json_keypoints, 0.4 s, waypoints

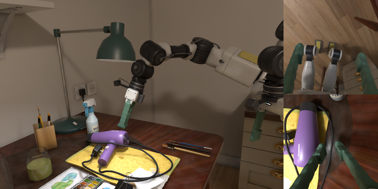R 825 -444 74, 40 1 -92, -44 -88 -20, 22. L 458 -28 115, -9 0 -100, 0 -100 0, 124. Camera 946 408 441, -23 -94 -27, -97 25 -4
{"right": {"points": [777.0, -445.3, 183.8, 833.8, -425.3, 77.8, 815.5, -462.2, 69.4]}, "left": {"points": [468.3, -27.8, 234.4, 457.8, -99.9, 114.9, 457.5, 44.1, 114.8]}}

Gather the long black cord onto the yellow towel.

{"right": {"points": [800.6, -464.6, 175.8, 856.3, -444.9, 69.2, 838.9, -482.5, 61.5]}, "left": {"points": [468.4, -27.6, 234.4, 457.8, -99.7, 115.0, 457.4, 44.3, 114.9]}}
